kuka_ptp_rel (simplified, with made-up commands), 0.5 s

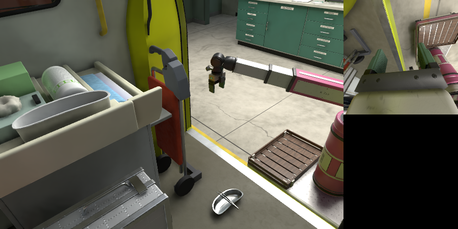R joints -34 102 104 161 0 -102 33, 597 435 364, 0 0 -100, 0 -100 0, 74. Camera -340 1416 1118, 68 -46 -57, -60 -80 -8

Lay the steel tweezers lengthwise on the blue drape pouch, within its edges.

PTP_REL {A1 -8.09, A2 -2.48, A3 -16.8, A4 -18.3, A5 0.15, A6 2.98, A7 8.16}
GRIP(70.0)
